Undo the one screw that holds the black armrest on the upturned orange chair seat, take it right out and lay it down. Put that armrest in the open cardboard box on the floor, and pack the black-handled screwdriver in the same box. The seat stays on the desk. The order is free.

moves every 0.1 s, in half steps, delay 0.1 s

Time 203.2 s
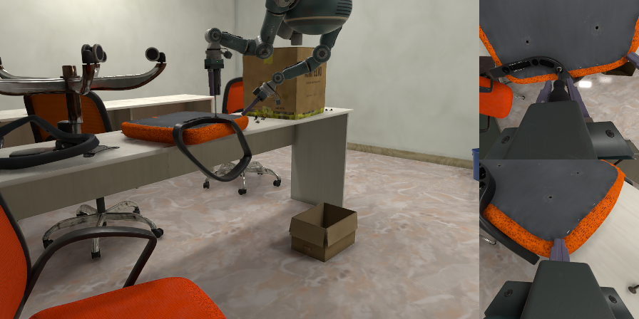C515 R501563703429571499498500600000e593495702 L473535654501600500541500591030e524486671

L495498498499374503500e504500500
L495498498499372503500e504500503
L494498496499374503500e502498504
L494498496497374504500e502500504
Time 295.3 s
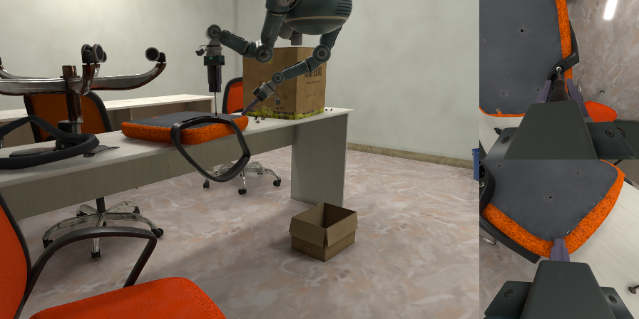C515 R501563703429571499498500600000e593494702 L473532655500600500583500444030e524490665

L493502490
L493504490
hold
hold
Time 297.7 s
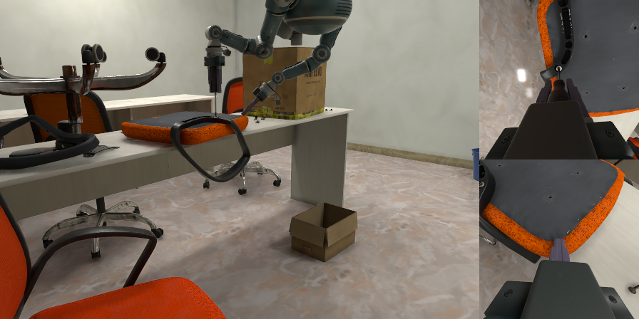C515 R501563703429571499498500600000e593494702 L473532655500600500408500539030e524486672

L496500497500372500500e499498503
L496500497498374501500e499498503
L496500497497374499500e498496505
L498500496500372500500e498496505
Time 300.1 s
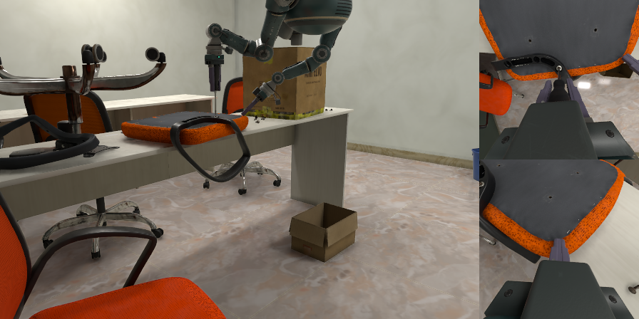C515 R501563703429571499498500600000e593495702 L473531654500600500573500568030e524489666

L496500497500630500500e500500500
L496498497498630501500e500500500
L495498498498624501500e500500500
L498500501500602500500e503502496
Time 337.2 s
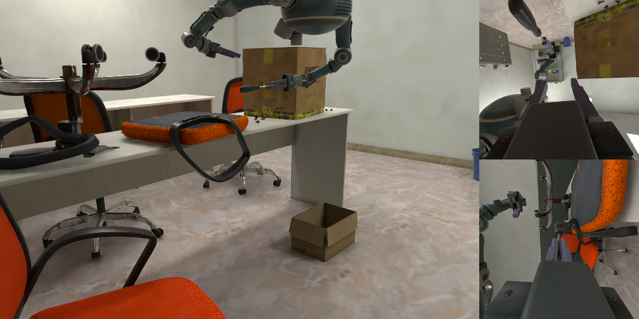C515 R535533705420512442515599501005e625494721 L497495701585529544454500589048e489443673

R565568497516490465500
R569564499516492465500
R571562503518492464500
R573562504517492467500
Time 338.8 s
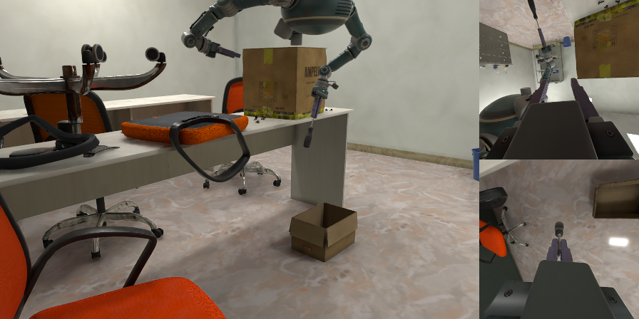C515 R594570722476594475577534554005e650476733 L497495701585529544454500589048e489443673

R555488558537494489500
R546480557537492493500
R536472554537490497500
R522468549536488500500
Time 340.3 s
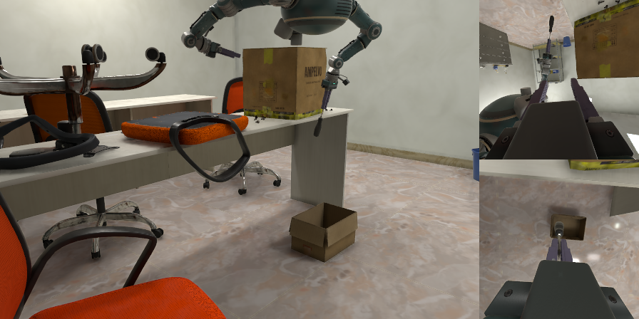C515 R607562741482597517571500570005e658466732 L497495701585529544454500589048e489443673

hold
hold
hold
hold
L503510496
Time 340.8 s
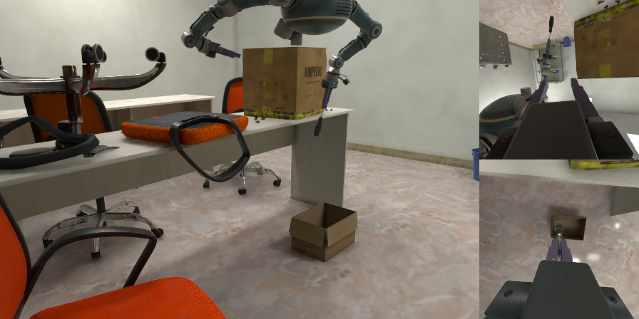C515 R607561741482597517571500570005e659465732 L497495701585529544454500589048e489443673

L506528490497496499500
L512552479494490501500e506526504
L514576464488484504500e515540508
L515596448486480512500e522554514
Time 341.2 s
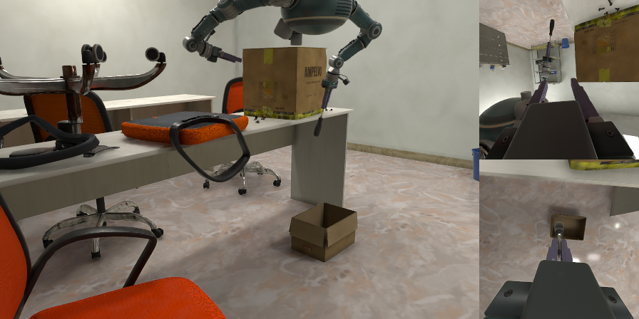C515 R607561741482597517571500570005e659465732 L498504697582532548449503586048e490448673

L516610432481480520500e532566515
L509618415478484533500e540574514
L501616397477492545500e546578508
L491606386476502554500e554578505
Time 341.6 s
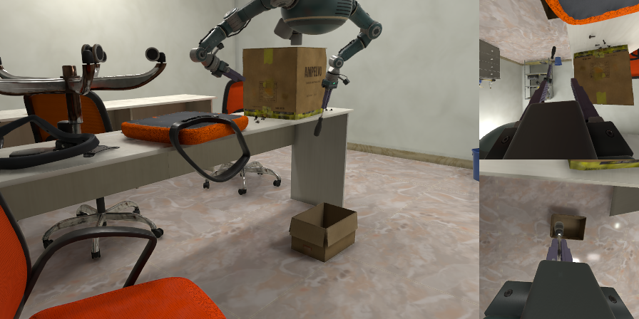C515 R607561741482597517571500570005e659465732 L500527681568553551439502579048e497462675

L480590383477512562500e561576501
L471568392479524566500e564570498
L465546406483534564500e564562495
L461528426487540560500e563554491
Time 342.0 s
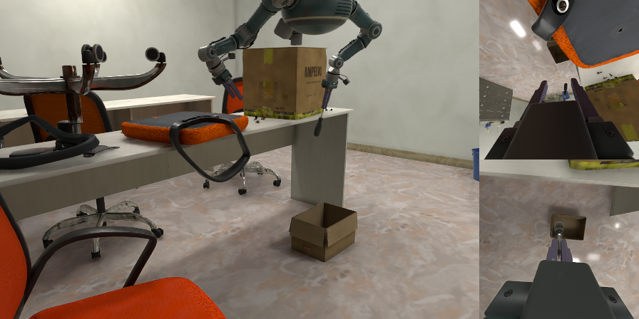C515 R607561741482597517571501570005e659465732 L495541659543584533453490587048e509476675

L463514447490542552500e556544490
L470504466494538541500e547532492
L478500482497530530500e535522494
L487498491498518519500e521512494
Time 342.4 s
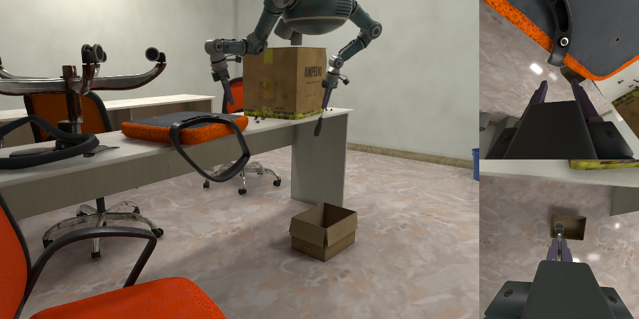C515 R607561741482597517571500570005e659465732 L489543651523595520481484597048e519483673

L494500496499508507500
hold
L500500500500500500500
hold
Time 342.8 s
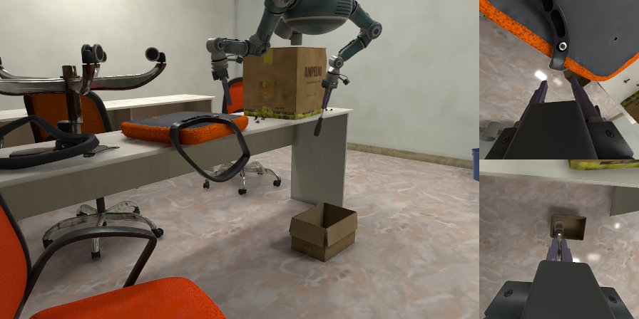C515 R607561741482597517571501570005e659465732 L488543651520596519485484598048e520484673

hold
L499500498
L496500496498502501500
L488500486496508504500
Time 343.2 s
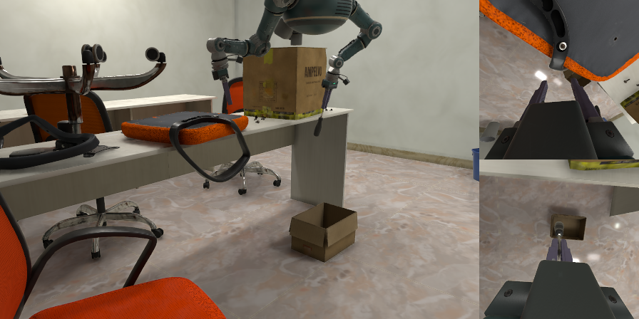C515 R607561741482597517571501570005e659465732 L488543650520596519486484598048e520484673

L481498476493516508500e501512484
L473498464490526512500e503518474
L467496456485534514500e505522469
L459494449481542516500e504524462
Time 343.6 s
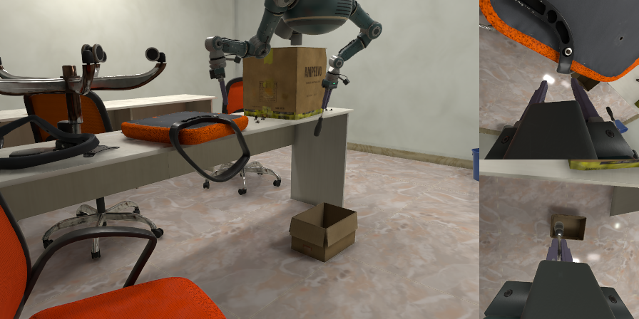C515 R607561741482597517571501570005e659465732 L483542644515598509503490599048e520487668

L457490445478550515500e506526457
L455488444475560512500e507526450
L456488446471568510500e509526442
L457490450470576506500e515526435
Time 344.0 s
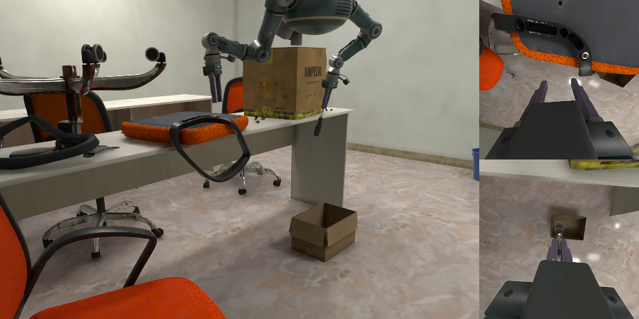C515 R607561741482597517571501570005e659465732 L474540633506599488541508591048e522492659

L462492454465584502500e518524429
L466496459462590499500e525522423
L470500466460594495500e531518418
L480506477459598494500e536512411
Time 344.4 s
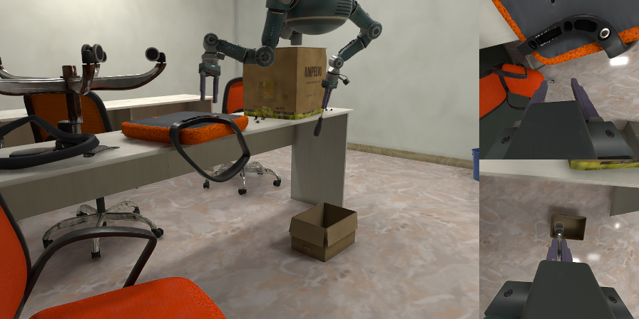C515 R607561741482597517571501570005e659465732 L467539625492593463585526546048e526496644

L494516492461600488500e540506409
L514530506463602480500e543498407
L538544514466602472500e542488410
L563556518472600467500e543480412
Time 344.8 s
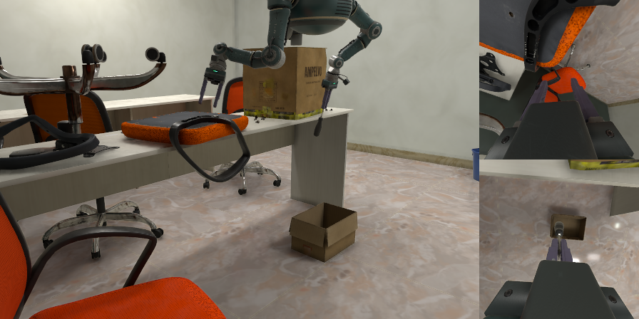C515 R607561741482597517571500570005e659465732 L469544625472583453595517473048e534496625

L589564518476594461500e543474416
L616568514481590456500e539468421
L637566506485582452500e534462425
L651560494488574448500e529458432
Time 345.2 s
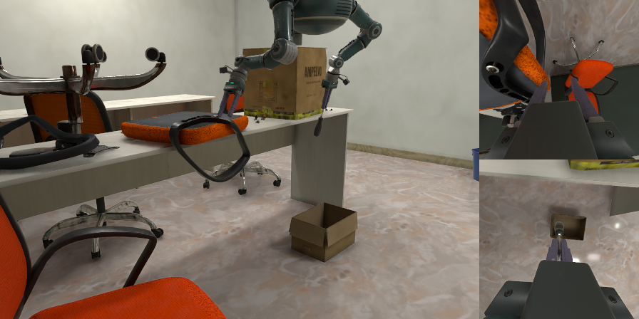C515 R607561741482597517571500570005e659465732 L491557627468586459561485422048e542490609

L656550486492566448500e524458441
L655538479495558449500e522458449
L648524474497548453500e517462458
L633512475498538459500e512466465
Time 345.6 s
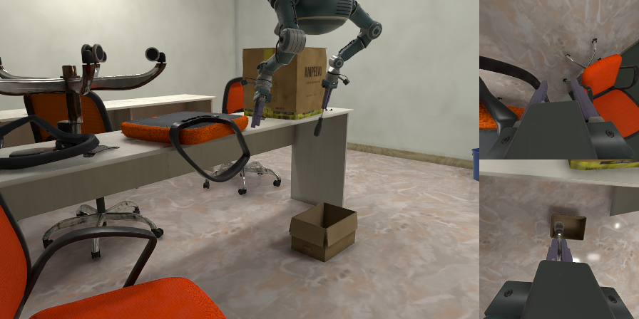C515 R607561741482597517571500570005e659465732 L521565623483592465516468407048e547482599

L610504475498530465500e509472473
L583500479498520474500e506478481
L556498486500512482500
L530498492499506489500
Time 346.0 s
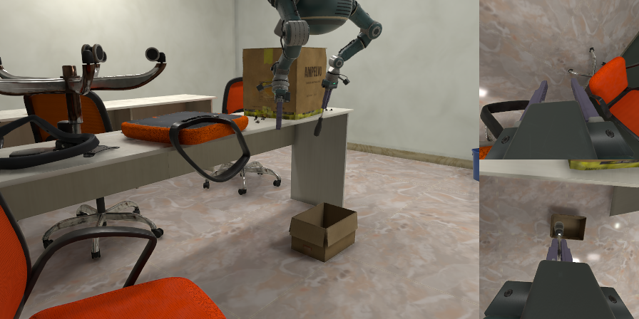C515 R607561741482597517571500570005e659465732 L539565619496594466494466406048e548477594

hold
hold
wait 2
E499501
E485508
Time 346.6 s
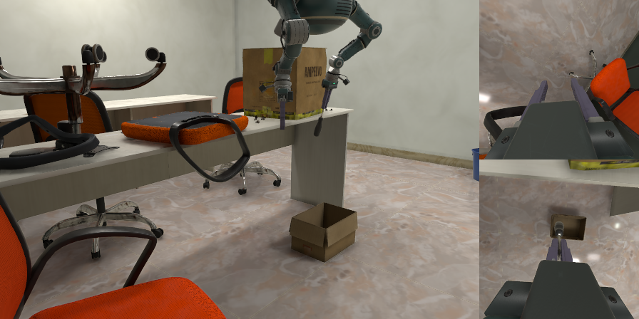C515 R607561741482597517571501570005e659465732 L541565619497594466492466406048e548477594

E461519
L501500502 E438529
E432532
E448524
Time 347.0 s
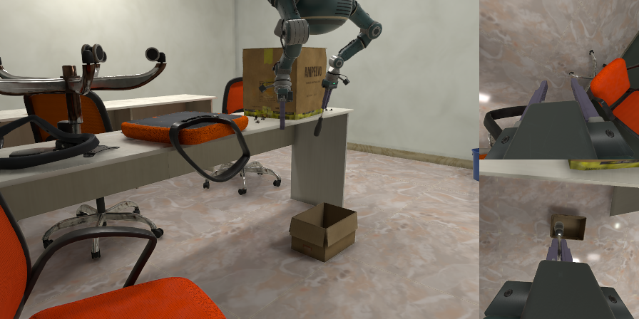C515 R607561741482597517571501570005e659465732 L541565619497594466492466406048e548477594

hold
hold
hold
hold
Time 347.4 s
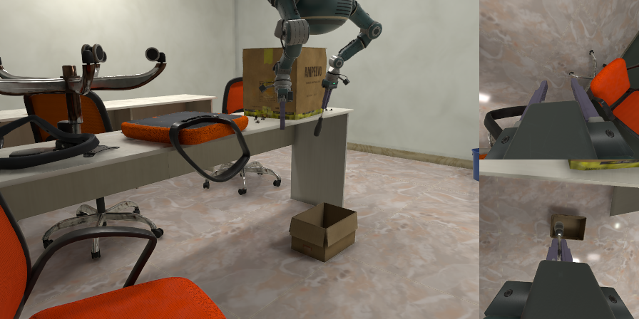C515 R607561741482597517571500570005e659465732 L541565619497594466492466406048e548477594

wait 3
R500504500 L500504500
R500512500e500512503 L500512500e501512499
R500522500e498522504 L500522500e501522499
R500530500e500532503 L500532500e500532497
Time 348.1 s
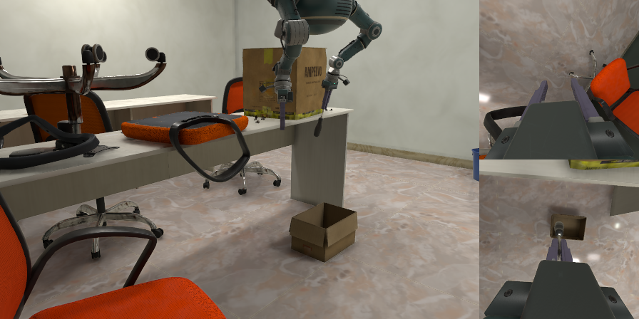C515 R607563741482597517571501570005e658468732 L541567619497594466492466406048e548479594

R500538500e500538500 L500540500e500538500
R500548500e500548497 L500550500e499546501
R499556501e499554496 L500556500e500550503
R499552501e497552497 L500554500e500548503
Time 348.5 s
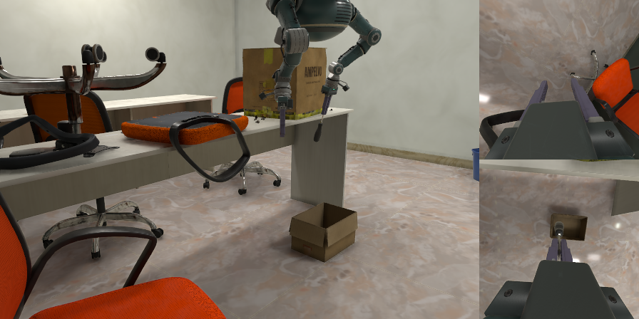C515 R607572741482597517571501570005e658477732 L541576619497594466492466406048e548488595

R500548500e499548499 L500548500e501546501
R500544500e500544500 L500544500e500544500
R500540500e501542501 L500540500e500542497
R500540500e501542501 L500542500e499544499
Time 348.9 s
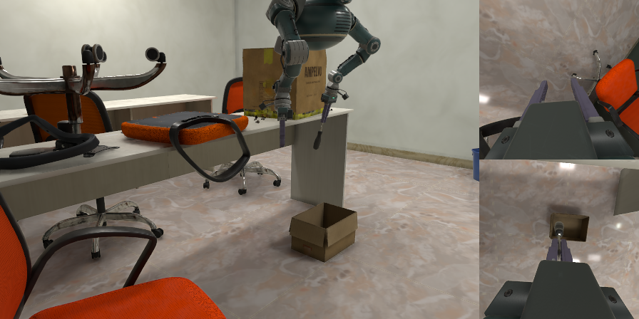C515 R607582741482597517571500570005e658486731 L541585619497594466492466406048e548497595

R500544500e500544500 L500546500e500544500
R500546500e500544500 L500546500e500544500
R500542500e500542500 L500542500e500542500
R500538500e501540501 L500540500e500542497
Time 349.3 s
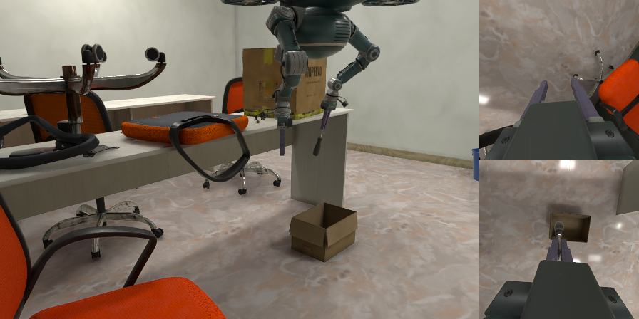C515 R607590741482597517571501570005e658495731 L541594619497594466492466406048e548506595

R500542500e500544500 L500544500e500544500
R500544500e500544500 L500544500e500544500
R500542500e500542500 L500542503e500542500
R500540500e501542501 L501540501e501542499
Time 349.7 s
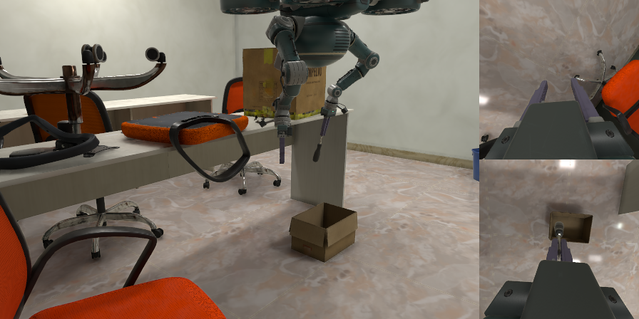C515 R607599741482597517571500570005e658504731 L541603619497594466492466406048e548514595

R501542501e501544501 L500544500e501544499
R501548501e500548500 L500550500e500546500
R500546500e500546500 L500546500e500546500
R500544500e500546500 L500544500e500544500
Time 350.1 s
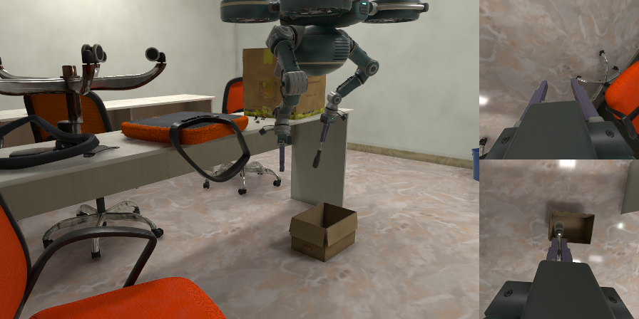C515 R607608741482597517571500570005e658513732 L541612619497594466492466406048e548524595

R500542500e500544500 L500542500e500544497
R500546500e500546500 L500546500e500546500
R500546500e500548500 L500548500e500546500
R500546500e500548500 L500548500e500546500
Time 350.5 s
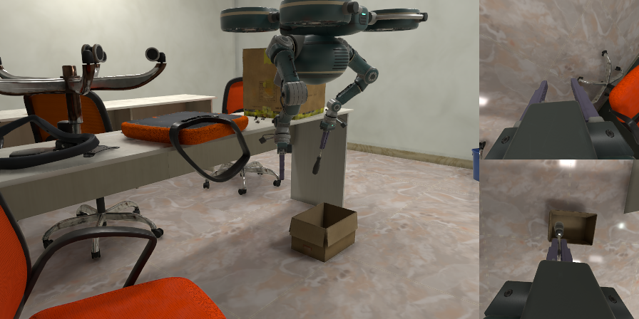C515 R607617741482597517571500570005e658522731 L541621619497594466492466406048e548533595

R500544500e500546500 L500546500e499546499
R500540500e500542503 L501540501e500544497
R500532500e503534506 L500532500e500538494
R500522500e501524504 L500522500e502526496
